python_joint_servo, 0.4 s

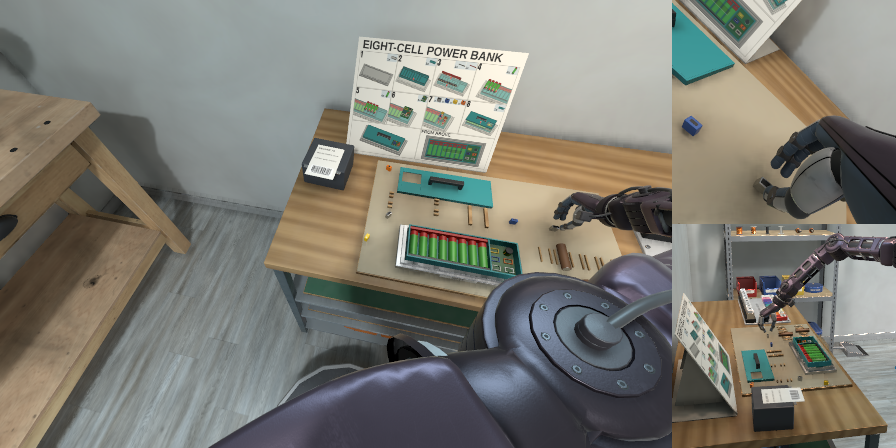R joints 78 104 -133 66 -10 12 122, 194 -690 51, 0 0 -100, 78 -63 0, 16, tips 13 25 104, 20 54 106, 5 53 106, -8 34 55, -18 32 50. Torso joints 704. Base. Camera 111 -37 613, 49 -25 -84, -46 -89 0
arm.servo_j([1.367, 1.808, -2.315, 1.146, -0.180, 0.202, 2.127])
arm.gripper.move(0.016)
arm.move_thumb(0.013, 0.025, 0.104)
arm.move_index(0.020, 0.054, 0.106)
arm.move_middle(0.005, 0.053, 0.106)
arm.move_ring(-0.008, 0.034, 0.055)
arm.move_little(-0.018, 0.032, 0.050)
torso.move(0.704)
base.move(0.000, 0.000, 0.000)

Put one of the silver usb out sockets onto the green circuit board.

arm.servo_j([1.562, 1.778, -2.536, 1.089, -0.007, 0.211, 1.954])
arm.gripper.move(0.017)
arm.move_thumb(0.012, 0.024, 0.104)
arm.move_middle(0.005, 0.054, 0.106)
arm.move_ring(-0.008, 0.034, 0.056)
arm.move_little(-0.018, 0.033, 0.050)
